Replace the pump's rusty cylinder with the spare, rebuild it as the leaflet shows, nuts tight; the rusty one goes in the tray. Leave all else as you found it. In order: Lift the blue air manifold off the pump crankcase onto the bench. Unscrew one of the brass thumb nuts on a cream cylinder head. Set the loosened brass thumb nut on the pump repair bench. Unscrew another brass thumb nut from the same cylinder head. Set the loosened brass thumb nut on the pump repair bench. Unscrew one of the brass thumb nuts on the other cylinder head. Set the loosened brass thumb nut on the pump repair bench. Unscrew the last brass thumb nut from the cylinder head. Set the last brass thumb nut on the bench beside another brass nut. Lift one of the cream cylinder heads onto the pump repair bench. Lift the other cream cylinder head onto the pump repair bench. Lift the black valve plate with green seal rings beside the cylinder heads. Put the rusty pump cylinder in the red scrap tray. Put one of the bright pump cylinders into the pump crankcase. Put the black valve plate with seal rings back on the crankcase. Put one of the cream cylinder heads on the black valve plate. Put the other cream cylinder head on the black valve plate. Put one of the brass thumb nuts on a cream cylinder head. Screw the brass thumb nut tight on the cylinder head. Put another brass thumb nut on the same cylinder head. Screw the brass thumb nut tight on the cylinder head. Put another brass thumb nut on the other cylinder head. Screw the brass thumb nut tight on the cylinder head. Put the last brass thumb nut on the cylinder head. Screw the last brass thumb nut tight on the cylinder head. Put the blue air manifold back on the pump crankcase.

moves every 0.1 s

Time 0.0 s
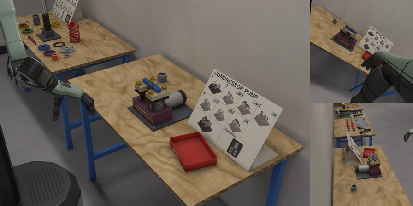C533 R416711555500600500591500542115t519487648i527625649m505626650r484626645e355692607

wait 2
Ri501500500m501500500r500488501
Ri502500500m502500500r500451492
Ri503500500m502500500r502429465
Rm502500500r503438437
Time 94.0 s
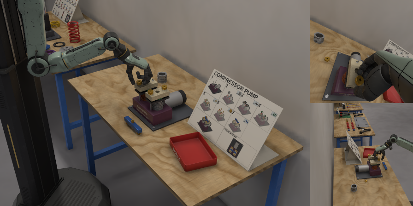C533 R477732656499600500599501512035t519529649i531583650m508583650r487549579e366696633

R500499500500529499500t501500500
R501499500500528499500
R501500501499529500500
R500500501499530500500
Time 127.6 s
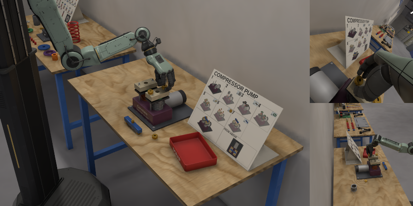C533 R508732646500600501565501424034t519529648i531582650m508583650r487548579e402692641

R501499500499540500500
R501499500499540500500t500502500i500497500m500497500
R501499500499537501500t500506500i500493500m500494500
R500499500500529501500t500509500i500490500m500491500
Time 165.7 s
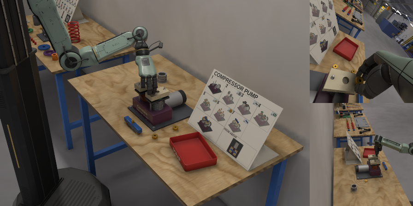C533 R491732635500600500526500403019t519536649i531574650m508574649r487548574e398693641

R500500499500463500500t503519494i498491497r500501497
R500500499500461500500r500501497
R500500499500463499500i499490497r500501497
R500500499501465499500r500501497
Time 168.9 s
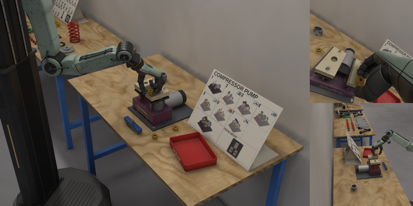C533 R491732635498600501594501533035t519529648i531582650m508584649r487548577e382696633

R501498500499531498500t501500500
R501499500499530499500i499500500r500500501
R500499500499530499500
R501498500499530499500
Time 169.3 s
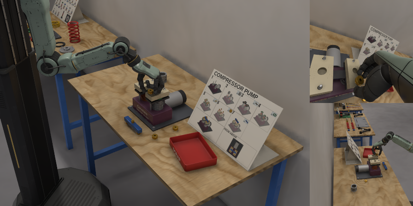C533 R491732635499600500599501487035t519529648i531582650m508583649r487548579e377696634

R501498500500530499500
R501499500500531499500
R500500500499531500500
R500500500499532500500
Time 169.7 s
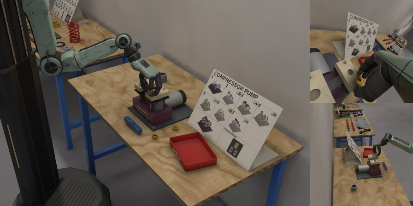C533 R491732635500600500583500444035t519529648i530582650m508583649r487548579e381696635

R501499500500534500500
R501499500500537500500
R501500500500538501500t500501500i500498500m500498500
R501500501500535501500t500505500i500494500m500495500
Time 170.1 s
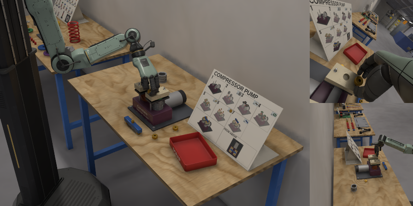C533 R491732635501600501541500409034t519529648i530582650m508583649r487548579e393694639

R501499500499528501500t500508500i500491500m500491500
R500499500500516501500t500510500i500495500m500490500
R500499500500502501500t500498500i500495500m500496500
R500500499500484501500t501499500i500499500
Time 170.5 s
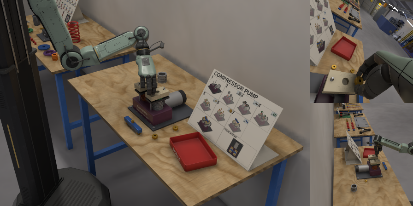C533 R491732635500600500516500401022t519534649i531576650m508575650r487548579e401693641

R500500499500471500500t501506498i500496499m500499499r500500499
R499500500500464500500t501514497i499493498m500495498r500500497
R499500501500461500500t502520495i499490497m499492497r500500496
R499500500500462499500t501518495
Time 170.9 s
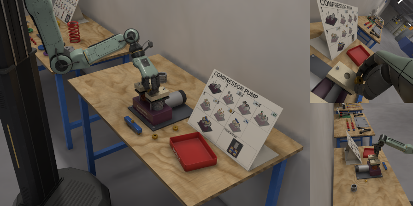C533 R491732635499600500562500422019t520536648i531575650m508573649r487548577e388695637

R499500499501465499500i498489496m499492497r500500496
R500500499501467499500t500517495
R500500500500468499500i498488496r500500497
R499499500500469499500r500501497
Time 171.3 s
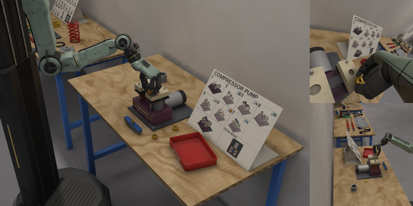C533 R491732635500600500593500462018t520537648i531574650m507572649r487548573e379696635

R499500499501470499500
R499500500501470500500i498489497r500501497
R499499500500470500500
R499500500500470500500r500501498
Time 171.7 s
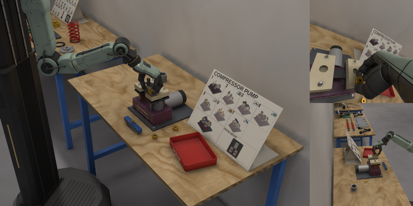C533 R491732635500600500600500507018t520537648i531574650m507573649r487549569e378696634

R499500500501470500500
R499500500501470500500
R499500500500467500500t500516495r499502499
R499500500500465500500
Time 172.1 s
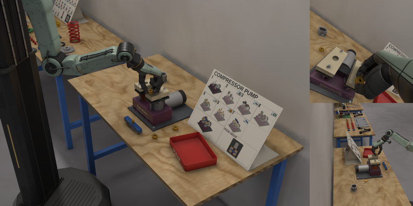C533 R491732635500600499586500551018t520537648i531574650m507573649r487550568e386696632

R499500500501464501500
R499500499501461501500
R499500499500457501500
R499499500500459501500
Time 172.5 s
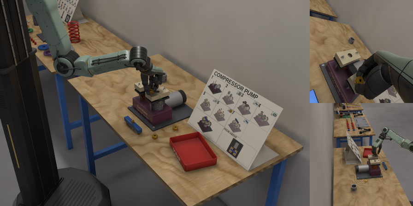C533 R491732635501600500542500591018t519537648i531574650m507573649r486552568e402692627

R499500500500465501500t501515496i498490497m500493497
R499499500500476501500t501507499i499496499m500497499
R499499499500489501500t501500500i500501500m500501500
R499500499500506500500t501500500
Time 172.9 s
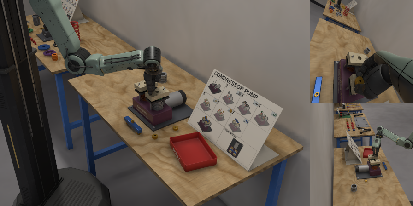C533 R491732635500600500506500600019t519536648i531575650m507574649r486552568e412689625

R499500500500522500500t500500499i500501500m500501500
R499500500500534500500t500499500m500501500
R499500500500542500500t500499500i500502500m500501500
R500500500500544500500t500494500i500507500m500506500r500499502
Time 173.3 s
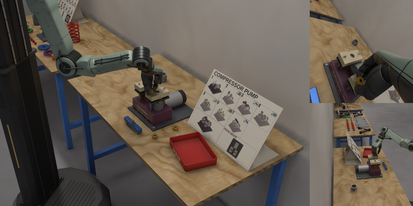C533 R491732635499600500549500587023t519534648i531576650m507577650r486552568e400693628

R500500500500541499500t501494500i500509499m500507499r500498506
R500500499500539499500t501496500i500506499m501506499
R500499499500537499500i500501499m501502500r501499507
R501498500500534499500i500499500r501499506
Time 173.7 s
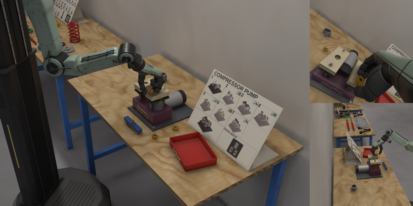C533 R491732635499600500589501545035t519529648i531584649m508584649r486550574e385696633

R501499501499532499500m500499501r501499505
R501499501499531498500r500499503
R501499500500530498500
R500499500500530499500r500500501
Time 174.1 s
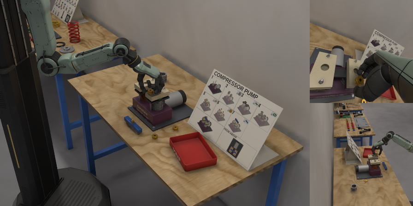C533 R491732635500600501600500499034t519529648i531583650m508583650r487549579e378696634

R500499500499530499500r500500501
R501499500499530499500
R501499501500530500500
R501499501500530500500
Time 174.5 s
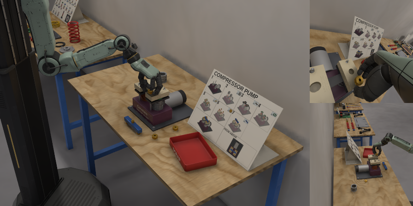C533 R491732635500600500589500455034t519529648i531583650m508583650r487549580e379696635

R500500500500531500500
R500500500500534501500
R501500500500538501500
R501500501499538501500t500501500i500499500m500497500
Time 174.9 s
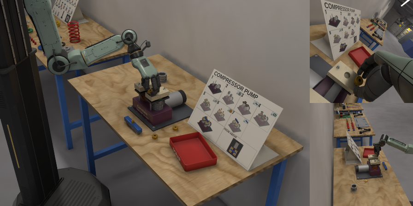C533 R491732635501600501554500416034t519529648i531583650m508583650r487549580e389695638

R501500501499535501500t500505500i500495500m500494500
R501499500500529501500t500508500i500492500m500491500
R500499500500517501500t500510500i500490500m500495500
R500500500500507501500t500498500i500496500m500495500
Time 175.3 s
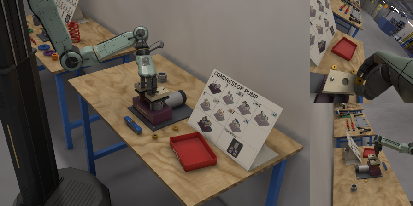C533 R491732635501600500515500401022t519534649i531576650m508575650r487549580e401693642

Rm500497500
Rt501506498i499498499m500497498r500500499
R500500500t501515497i499495498m500495497r500500496
Rt502520495i499492497m500493496
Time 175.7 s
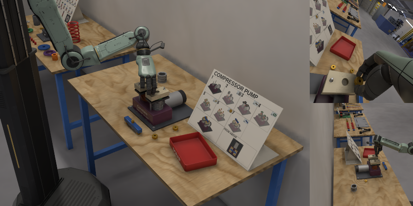C533 R491732635500600500514500401021t519534648i531574649m508573649r487549579e402692642

R500500500500496500500t502513497i499495498m500495498r500500496
R500499499500484500500r500500497
R500499499500472500500r500500497
R500500500500465499500t501512497i499493499r500500497
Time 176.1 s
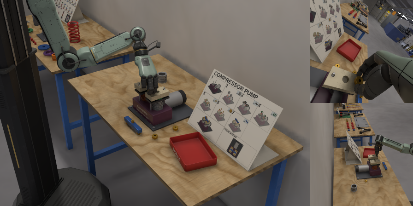C533 R491732635499600500536500407020t520535648i530575649m508573649r487549574e395694640

R500500500500462499500t501515496i499493498m499494498r500501497
R500499500500463500500t501517495i499491497m499493497r500501497
R500500500500465500500r500501497
R500500500501467499500t500517495i499490497m500492497r500501497
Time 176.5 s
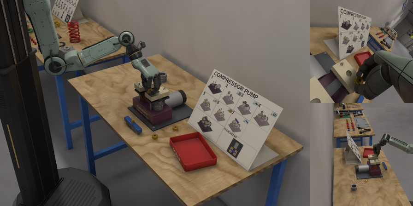C533 R491732635499600499580500440019t520536648i531575649m507572649r487550570e382696636

R500499500501468499500
R499499500501470499500
R499500500500470499500t501517495r500501499
R500500501500470500500
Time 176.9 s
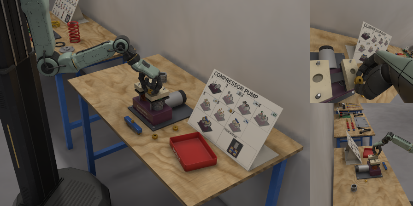C533 R491732635500600500599500483018t519536648i531575650m508572649r487551568e377696634

R499500501500471500500
R499500500501471500500
R499500500501471500500
R499500501500470500500
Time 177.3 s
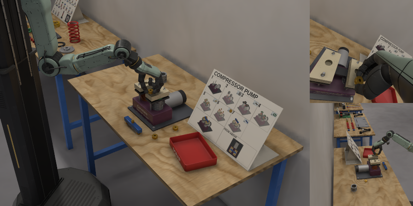C533 R491732635501600500596499528018t519537648i531575650m508573649r487551568e381696634

R499500501500467501500
R498500501500465501500
R498500500500463501500
R499500500500460501500
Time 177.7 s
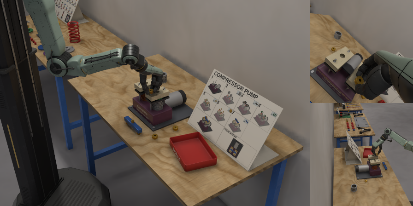C533 R491732635501600500569500573018t517537648i531575650m508573650r487551568e393695630

R499500500500458501500
R499500500500460501500t504517496i498490497
R498500500500465501500
R498498500500477501500
